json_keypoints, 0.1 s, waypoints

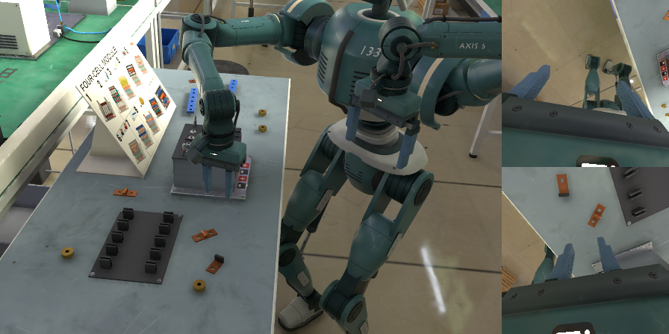R 492 -13 144, -1 1 -100, 50 -87 -1, 38. L 328 257 330, 0 0 -100, 0 -100 0, 110. Base. Camera 1037 704 824, -55 -62 -57, -76 64 4
{"right": {"points": [492.8, -13.7, 263.9, 477.6, 12.5, 144.2, 506.7, -38.2, 143.7]}, "left": {"points": [328.2, 256.6, 449.9, 328.4, 191.6, 330.0, 328.2, 321.6, 329.9]}, "base": [0.0, 0.0, 0.000]}

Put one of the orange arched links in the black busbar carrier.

{"right": {"points": [511.1, -30.2, 208.3, 511.6, 0.1, 88.6, 511.0, -58.4, 88.1]}, "left": {"points": [328.3, 256.6, 449.9, 328.5, 191.6, 330.0, 328.2, 321.6, 329.9]}, "base": [0.1, 0.3, 0.000]}
